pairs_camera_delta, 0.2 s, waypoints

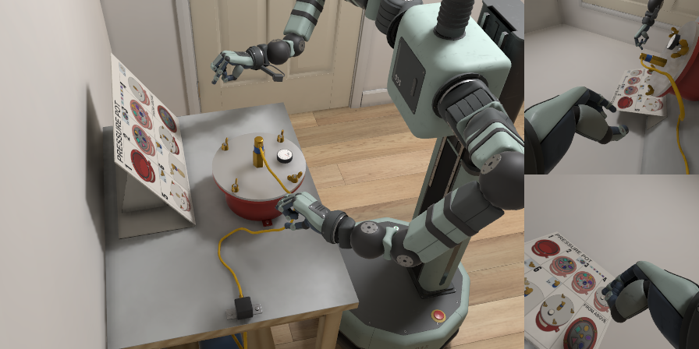R -126 -252 1481, -69 72 10, -57 -44 -70, 0, tips 18 37 68, 14 40 105, 5 36 63, -9 34 56. L 47 86 1148, -67 32 67, 44 90 1, 17, tips 13 -18 104, 13 -60 105, 5 -37 63, -8 -34 55. Base. Camera 1101, 0 -69 -73

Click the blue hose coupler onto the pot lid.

R: position x=+0 y=+0 z=+0 rotation rx=+0.0 ry=+0.0 rz=+0.0 thumb thumb_x=+0 thumb_y=+0 thumb_z=+1 index index_x=+0 index_y=+0 index_z=+0 middle middle_x=+0 middle_y=+0 middle_z=+0 ring ring_x=+0 ring_y=+0 ring_z=+0 | L: position x=+8 y=+32 z=-22 rotation rx=+2.5 ry=-12.9 rz=-5.7 grip=-1 thumb thumb_x=+0 thumb_y=+0 thumb_z=+0 index index_x=+0 index_y=+0 index_z=+0 middle middle_x=+0 middle_y=+0 middle_z=-1 ring ring_x=+0 ring_y=+0 ring_z=-1 | base forward=+0 left=+0 turn_left=+0.0
